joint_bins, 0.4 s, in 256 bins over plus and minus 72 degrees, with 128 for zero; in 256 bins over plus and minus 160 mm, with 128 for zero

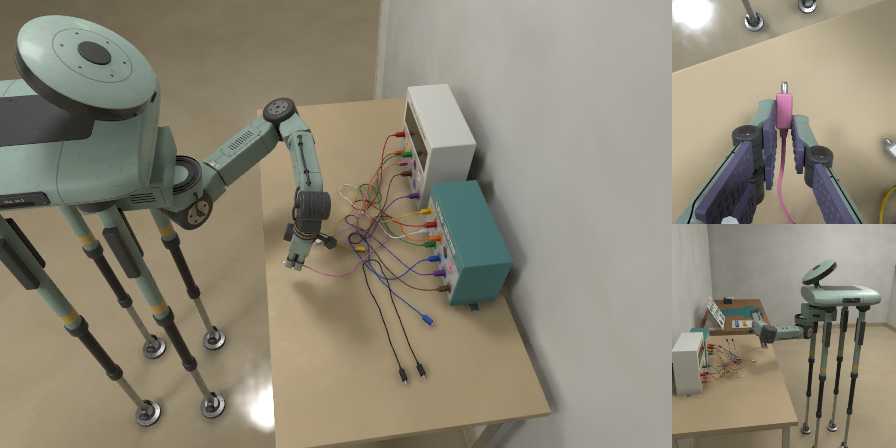R joints -44 100 78 131 -118 -97 109, 495 -117 78, -23 8 -97, 32 95 0, 12. Torso joints 608. Base. Camera 493 -907 1175, 9 63 -77, 99 -14 0

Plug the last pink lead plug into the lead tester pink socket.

123 136 129 115 122 142 79 0 128 128 128 128
